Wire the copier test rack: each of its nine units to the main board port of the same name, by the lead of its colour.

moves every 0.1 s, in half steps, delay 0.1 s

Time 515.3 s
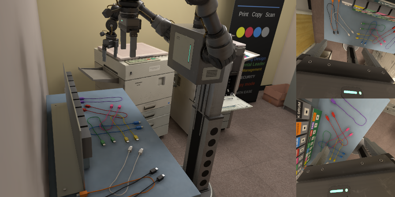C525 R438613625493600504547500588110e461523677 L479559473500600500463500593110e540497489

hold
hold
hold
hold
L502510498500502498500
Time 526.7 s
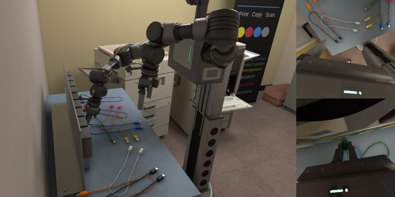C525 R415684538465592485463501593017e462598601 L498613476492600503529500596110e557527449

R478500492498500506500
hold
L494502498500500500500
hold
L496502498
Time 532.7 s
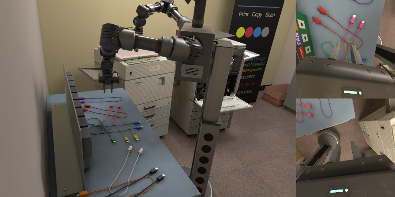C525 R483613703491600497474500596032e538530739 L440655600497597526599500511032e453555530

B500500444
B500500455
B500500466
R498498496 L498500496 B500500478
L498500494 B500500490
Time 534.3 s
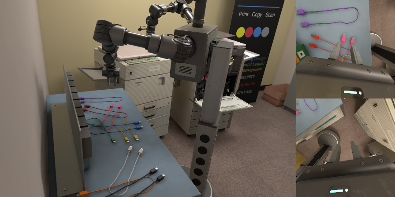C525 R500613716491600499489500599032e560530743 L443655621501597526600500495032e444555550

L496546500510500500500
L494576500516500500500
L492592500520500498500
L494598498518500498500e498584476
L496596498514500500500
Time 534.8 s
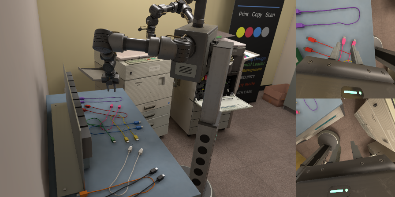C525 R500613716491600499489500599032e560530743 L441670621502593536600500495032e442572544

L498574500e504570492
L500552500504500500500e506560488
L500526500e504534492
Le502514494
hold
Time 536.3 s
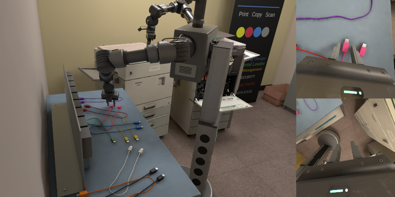C525 R500613716491600499489500599032e560530743 L441696624502592540600500495032e445592547

hold
hold
L502500498500500502468
hold
L500500500500500500500
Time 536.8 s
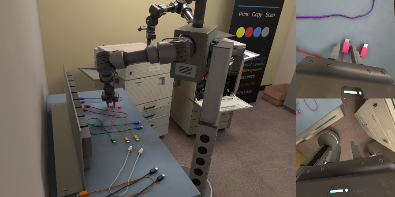C525 R500613716491600499489500599032e560530743 L441696624502592540600501495031e445593548

hold
hold
hold
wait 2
L500474496e494474496
L500444490
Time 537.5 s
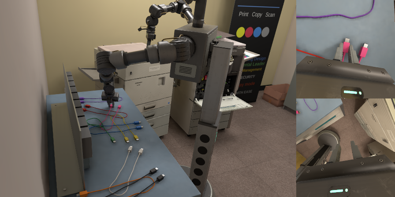C525 R500613716491600499489500599032e560530743 L441695623502592540600500495017e445591547

L500416476498492500500
L503410456494484500500
L507420422488466498500e493430440
L508442390482450496500
L510462368478438494500
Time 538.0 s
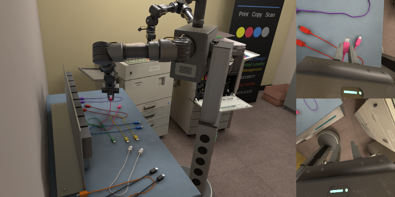C525 R500613716491600499489500599032e560530743 L442676609494594533599500516017e443575534

L512472360478434492500
L512478356480432490500e511466426
L512482356482430490500
L512488356486430490500
L512494356492430492500e538508385
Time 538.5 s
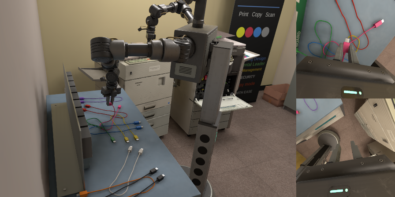C525 R500613716491600499489500599032e560530743 L445670574488598513574500568017e447568514

L512502358498432498500
L512506356500432502500
L512514358502432508500
L512518362504434512500
L512522362502434518500
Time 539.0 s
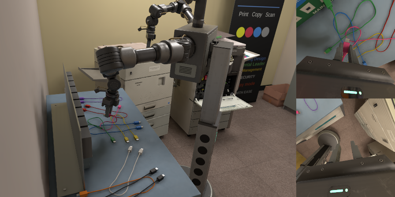C525 R500613716491600499489500599032e560530743 L448672539480598505524500597017e464573482

L510524364502434522500
L508528364498434524500
L502530366496438522500
L480536384496450518500
L457540409496464512500
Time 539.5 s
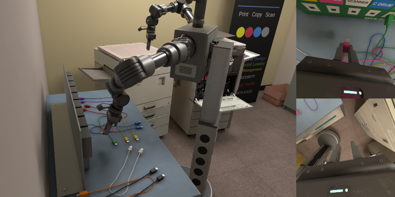C525 R500613716491600499489500599032e560530743 L448680506464593489470500596017e485577464

L447536443496482508500
L451526469
L470514488
hold
L500498500500500500500
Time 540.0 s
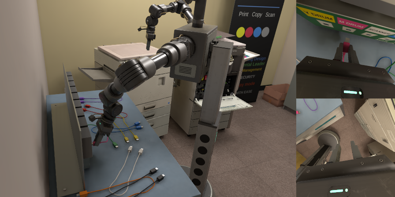C525 R500613716491600499489500599032e560530743 L438686498462591484463500593017e483578465

hold
hold
hold
L484498492
L472496484502498498500
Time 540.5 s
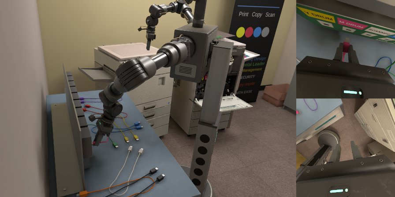C525 R500613716491600499489500599032e560530743 L438685497462591484463500593017e483578465

L470496484
L478498488
L480500492500500502500
L480498492
L476500490498500504500
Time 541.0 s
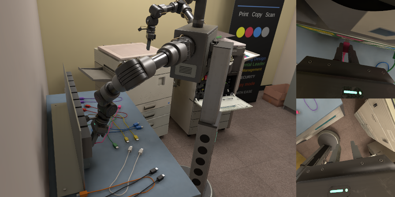C525 R500613716491600499489500599032e560530743 L432685495462591485462500592017e483578465

L474500490498500506500
L476500490
L480500492498500506500
hold
L486498494
L494500498500500502500
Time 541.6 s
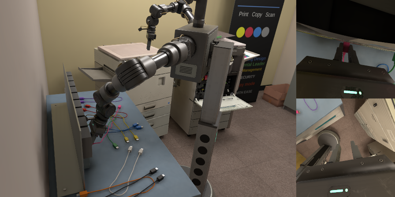C525 R501613716491600499489500599032e560530743 L431685494461591485463500593017e483578465

L502500502500500498500
L504500502
hold
hold
hold
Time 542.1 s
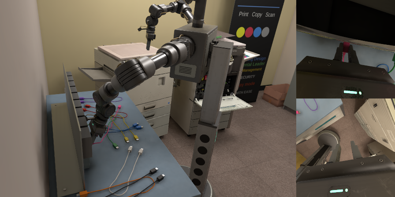C525 R500613716491600499489500599032e560530743 L431685494462591485462500593017e483578465

L504500502502500500515
hold
L502500502
hold
R494506490500496500500 L506488504
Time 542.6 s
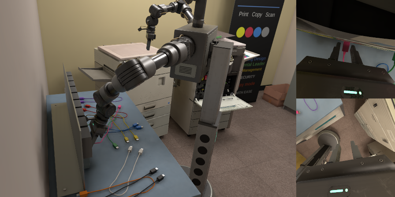C525 R500613716491600499489500599032e560530743 L431685494462591485462499593032e483578465

R480518474500488502500 L520466510
R463532451500476504500 L534442519500508498500
R449546429498466506500 L543426533500524498500
R437554415498460506500e413522467 L543422547500542496500
R431560409498458508500e407526460 L537428557500558496500
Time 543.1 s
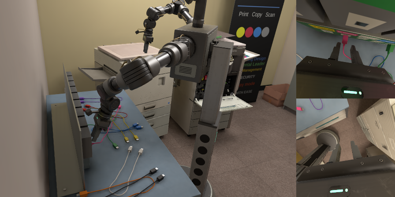C525 R492621705489599496471500596032e546534739 L438673499461592489472499596032e492574459

R428562407496456508500e409532455 L531436564500568496500
R428564405496454508500e409538449 L529438566500574496500
R428562405494454508500 L529438568500576494500
R428562405494456508500 L527438568498574494500
R428562405494456506500 L527438568498574494500
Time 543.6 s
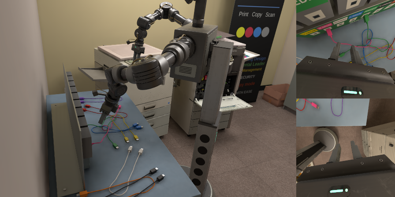C525 R475636682486598488438500578032e524544726 L446656515465593512531500595032e498572456

R426562405494456506500 L523438570498574494500
R429560409494456506500e429546423 L519434576496574494500
R435558415494458506500 L511426586494572494500
R445548429496466504500 L502420596490568492500
R459536447496474504500 L490418604488562492500e381448590
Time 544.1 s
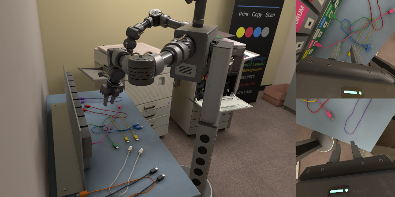C525 R458651659488597479413501550032e507556708 L451639533482595525581500558032e485568463

R474520470496484504500 L476422608486548492500e382422606
R490510490 L464424607484536492500e394394624
L458428601480526492500e412378633
L454432593482518494500e438376635
L457446577484512496500e464392619
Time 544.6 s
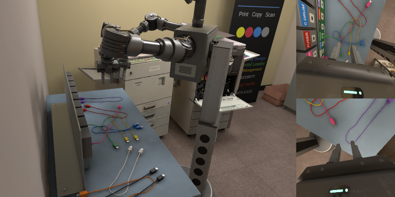C525 R453655653489596476409500542032e505558704 L443621559496599515596500526032e461543493

L465460557488508498500e481422588
L479476532
L492488514498502500500
hold
hold
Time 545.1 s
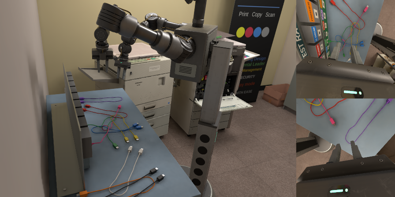C525 R453655653489596476409500542032e505558704 L437613569498600508598500521032e458532507

hold
hold
B500500505
L500500500 B500500513
B500500524
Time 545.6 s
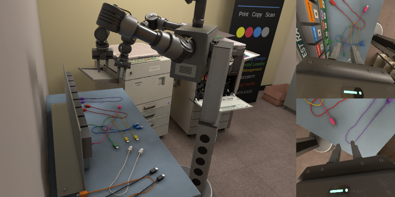C525 R453655653489596476409500541032e503558703 L437613568498600508598500522032e459532505

R500498494 L500500494 B500500533
B500500543
B500500552
R500500498 L502500498 B500500560
R500500498 L502500498 B500500566
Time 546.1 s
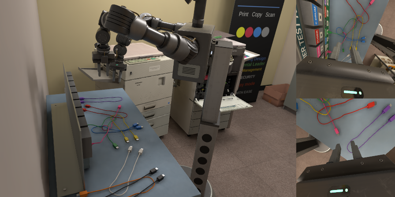C525 R446655634493596475404500528032e487558689 L442613548497600508593500536032e475532487

R500500498 B500500572
B500500576
B500500580
B500500584
L502498500 B500500587
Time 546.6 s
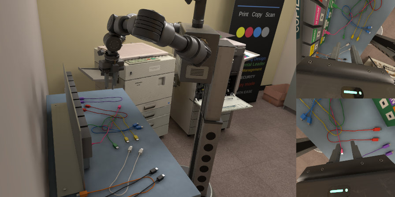C525 R440655597500596474400500501032e465558660 L460614513495600507581500559032e509532462

B500500587
R502498498 B500500584
B500500583
B500500582
B500500577
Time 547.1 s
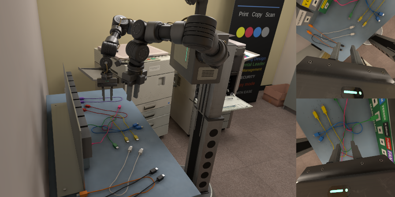C525 R446655555508596475404500471032e450558623 L490613481493600505559500581032e552532447

R500500502 L500500502 B500500572
B500500565
B500500558
B500500549
R498500504 B500500540
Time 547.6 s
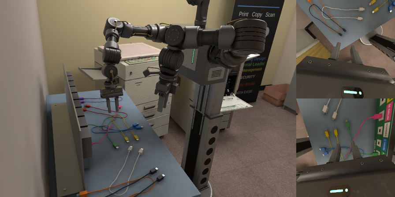C525 R460655524513597477414500449032e447558593 L520614463492600503538500592032e586532445

B500500531
L496500504 B500500522
B500500511
R498500504
L496498502
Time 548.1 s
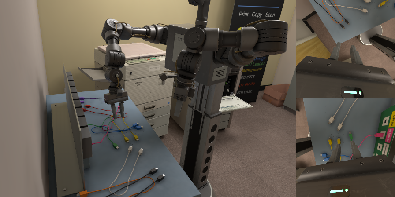C525 R466655515515597479418500442032e448558585 L531614459492600503530500595032e596532446

hold
R500498500
hold
hold
hold
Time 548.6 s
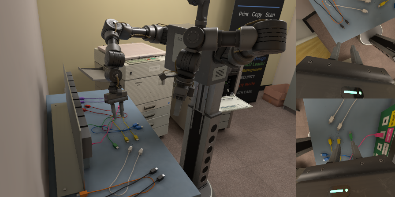C525 R466655515515596478418500442032e448558585 L530613459492600502530500595032e595532446

hold
R494520498496500498500
R490546494494500494500
R482576490490500492500
R478590484486500490500
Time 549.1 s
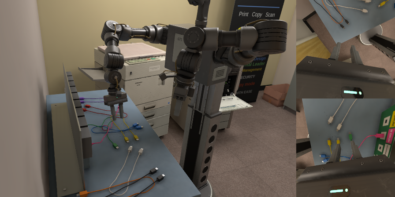C525 R465660514518595476418500442032e446566586 L531613459492600502530500595032e595532446

R478600486486500490500
R484592490488500492500e502580502
R492576496e508560498
R498552498e510536494
R500528498e508520496
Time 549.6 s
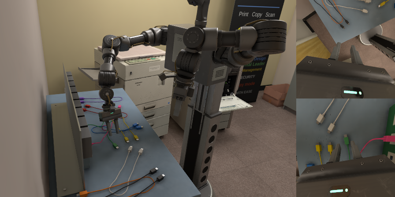C525 R461682512523592468419500442032e447583586 L530613459492600502530500595032e595532446

hold
hold
hold
hold
R504516496498500500500
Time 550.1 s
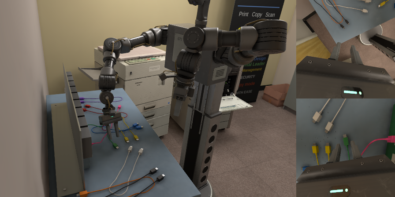C525 R460684512523592468418500442032e447584586 L530613459492600502530500595032e595532446

R506534490498502498500
R508546490
R506542492
R504540496498500500500
R502532498
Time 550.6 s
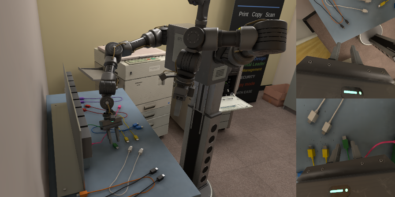C525 R462693510524591467418500443032e451592584 L530613459492600502530500595032e595532446

R500520500
hold
hold
hold
R500498500500500500468
hold
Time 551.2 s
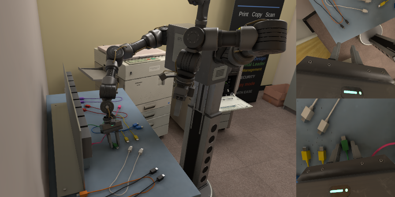C525 R462696509524591466418500443032e452594583 L530613459492600502530500595032e595532446

hold
hold
hold
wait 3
R498476504
R498450506500502500500
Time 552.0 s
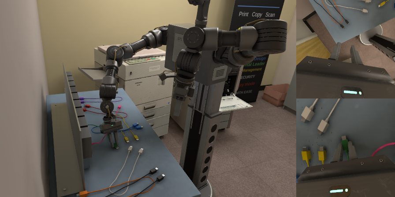C525 R462695510524591466418500443017e451594584 L530613459492600502530500595032e595532446

R494420506504510502500e472434514
R496410506508522504500e476426510
R496412504514538508500e488428498
R498426502518550508500e502440482
R500444498524558508500
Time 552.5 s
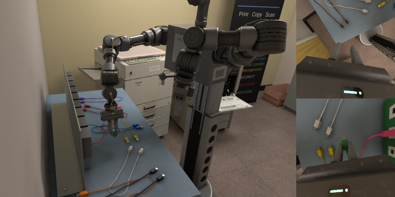C525 R461675511512594469407500464017e447577585 L530613459492600502530500595032e595532446

R500456496524562506500
R500462494522564502500
R496462494518566500500
R492464494512568500500
R490462492506568500500e518484478 Le500500500
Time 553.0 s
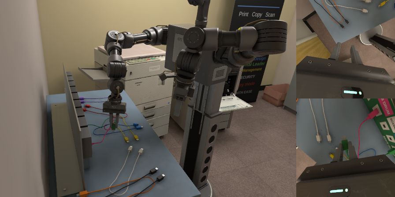C525 R460665509497599483402500519017e453572576 L530613459492600502530500595032e595532446

R486462490498568502500e512482490
R482462488492568504500
R478464486486568508500
R474466484484566512500
R468470485484562516500
